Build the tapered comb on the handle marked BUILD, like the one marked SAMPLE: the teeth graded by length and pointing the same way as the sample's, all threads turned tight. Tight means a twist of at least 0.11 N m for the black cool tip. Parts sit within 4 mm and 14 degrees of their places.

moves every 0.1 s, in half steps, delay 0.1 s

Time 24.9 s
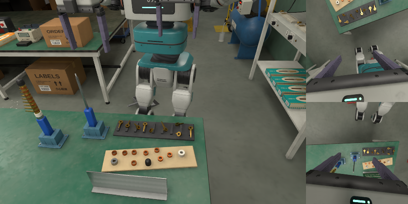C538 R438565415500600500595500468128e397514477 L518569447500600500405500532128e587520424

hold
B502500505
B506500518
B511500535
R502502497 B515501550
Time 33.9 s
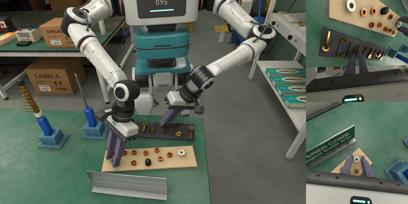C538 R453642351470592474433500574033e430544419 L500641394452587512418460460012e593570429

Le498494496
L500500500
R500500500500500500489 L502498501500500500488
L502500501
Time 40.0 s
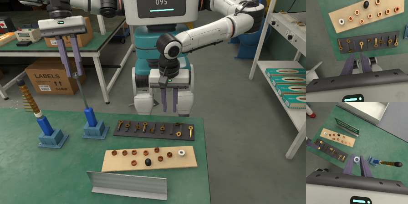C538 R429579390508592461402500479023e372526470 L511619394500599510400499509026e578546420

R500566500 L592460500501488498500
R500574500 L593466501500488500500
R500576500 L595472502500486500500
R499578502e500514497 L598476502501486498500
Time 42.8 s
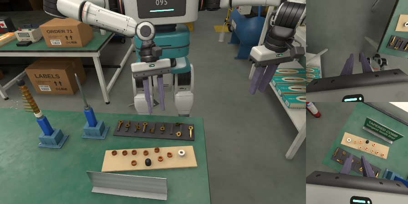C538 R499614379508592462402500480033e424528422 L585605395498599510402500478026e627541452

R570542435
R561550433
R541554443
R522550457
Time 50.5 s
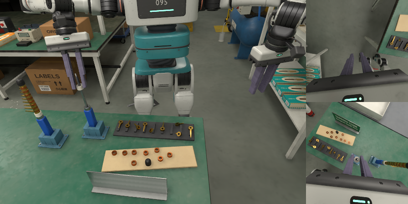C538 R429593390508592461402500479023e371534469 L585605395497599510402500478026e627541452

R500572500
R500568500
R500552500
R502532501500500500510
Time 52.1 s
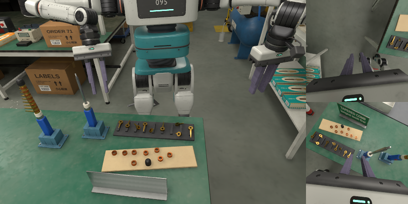C538 R448602400506592461401500484026e376531458 L585605395497599510402500478026e627541452

R606506491500512500500e585466391
R608508492500512500500e594476398
R609510490500512497500e602482411
R609510490500512497500e611486423
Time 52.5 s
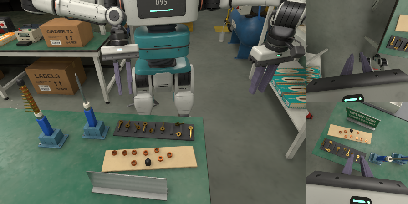C538 R471604398502592460400500493026e398525435 L585605395498599510402500478026e627541452

R608512492500512500500
R606516493500510500500
R606520493500510497500
R604522494498512499500
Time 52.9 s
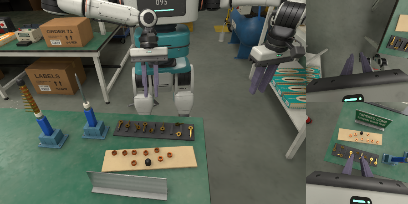C538 R495608396498592461400500503026e424526422 L585605395498599510402500478026e627541452

R604526494498512499500
R602534496498510499500e614522487
R598544492498508499500
R589552490500508497500
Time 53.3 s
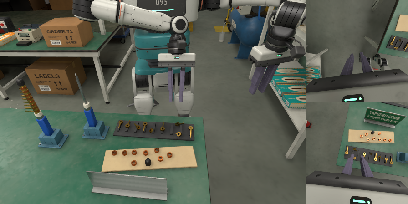C538 R518615395495592460401499511026e449532419 L585605395497599510402500478026e627541452

R564558487
R537558483498502499500
R516542485
R504520491
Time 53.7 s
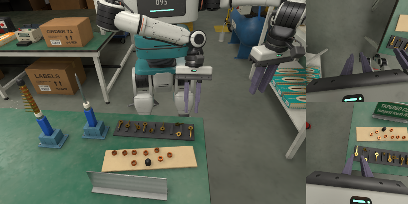C538 R528627392494592461401500515026e461540420 L585605395497599510402500478026e627541452

R498506496
R498502499
hold
hold
R499508492
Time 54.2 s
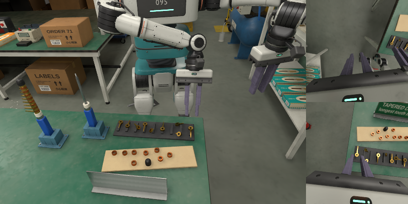C538 R528627392494592460401500514026e460541420 L585605395497599510402500478026e627541452

R497518483
R497532478
R496542475500498500500
R497542480
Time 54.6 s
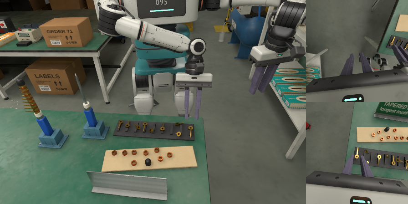C538 R527633388494592460401500514026e461545420 L585605395497599510402500478026e627541452

R497538490
R500530497
R501520498
R500510500
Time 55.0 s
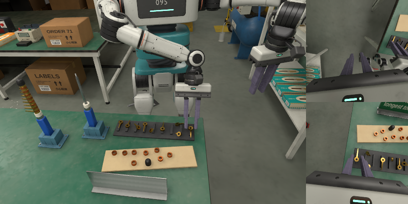C538 R527640386495592460401500513026e462549420 L585605395497599510402500478026e627541452

hold
hold
R500500500500500500490
hold
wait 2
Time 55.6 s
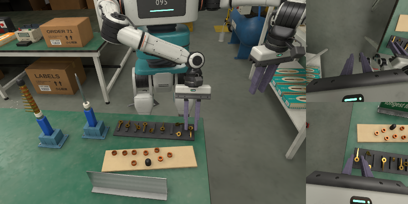C538 R527641386495592460401500513026e462550420 L585605395497599510402500478026e627541452

hold
hold
R500498500
R500484497
R496466495
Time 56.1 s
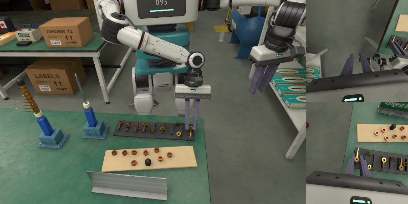C538 R527640386495592460401500513018e461549420 L585605395497599510402500478026e627541452

R488440493500504500500
R477418491500510500500
R466412495500520500500
R456414503502528501500
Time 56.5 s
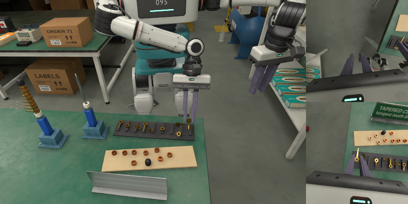C538 R522624384492592461402501521018e456540419 L585605395497599510402500478026e627541452

R451422506502532501500e476448502
R450430508500536500500
R447436511500536500500
R445438511502536501500
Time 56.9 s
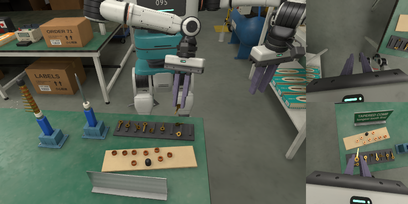C538 R511607386483592464411501546018e450529419 L585605395497599510402500478026e627541452

R442440512500536503500
R439444512500536503500
R437446511500538500500
R435448512500536500500
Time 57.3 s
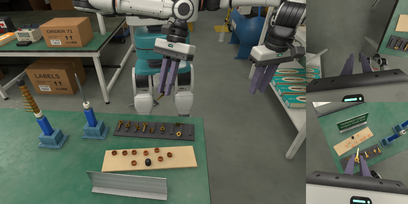C538 R497595389473592471427501569018e442522421 L585605395497599510402500478026e627541452

R432452512502536501500
R430456511502536501500e461464516
R429456510502536501500e461452523
R427458509502536501500e461450526
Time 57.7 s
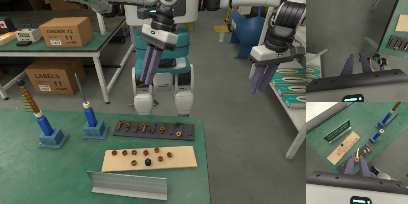C538 R482584391466592479449500586018e432514424 L585605395497599510402500478026e627541452

R425462507502536501500e460456528
R425466507499536502500e462458532
R424468506499536502500e462464532
R422470505502536501500e460474528
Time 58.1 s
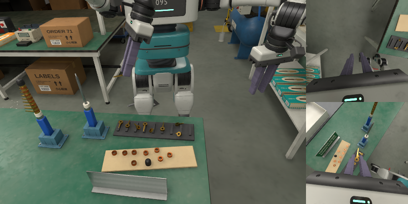C538 R465576393462592489474501597018e423505431 L585605395497599510402500478026e627541452

R420474501502536501500e463474530
R418478500500536500500e463480530
R414482499500534500500e457492525
R411486497502532501500
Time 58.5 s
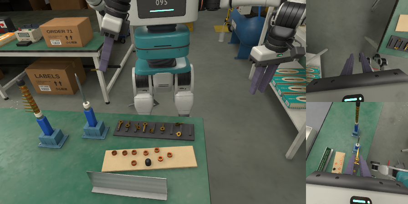C538 R447571393461592500501500600018e414502438 L585605395497599510402500478026e627541452

R415494495500524503500
R425498495499514502500
R442502495
R460504498
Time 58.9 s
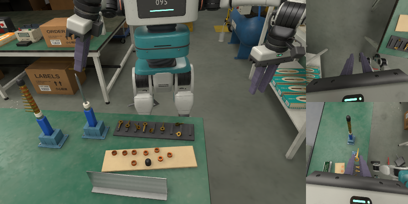C538 R430571392461592505514500599018e404504442 L585605395497599510402500478026e627541452

R476504500
R486502499
hold
R498502499
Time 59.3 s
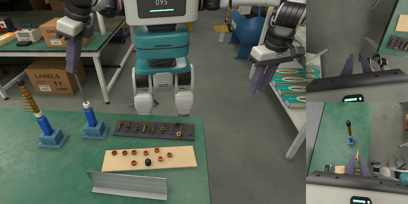C538 R427571392461592505513500599018e402504443 L585605395497599510402500478026e627541452

hold
R500500500
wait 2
R500510500
R500520500
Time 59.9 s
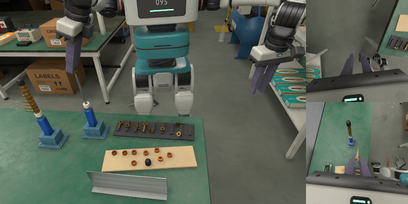C538 R426572392461592505513500599018e402505443 L585605395497599510402500478026e627541452

R500526500
R500530500
R500542500
R500558500
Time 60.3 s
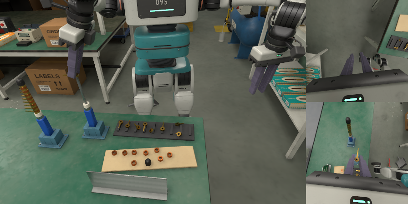C538 R427578391461592505513500599018e401507441 L585605395497599510402500478026e627541452

R500570500
R500578500
R500580500e502526484
R500576500
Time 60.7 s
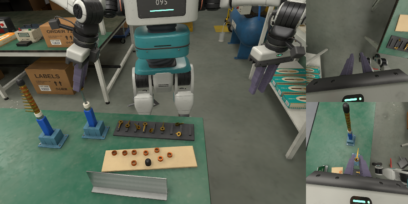C538 R427594392460592505513500599018e401514438 L585605395497599510402500478026e627541452

R502558501
R502538501500498500510
R500518500
hold
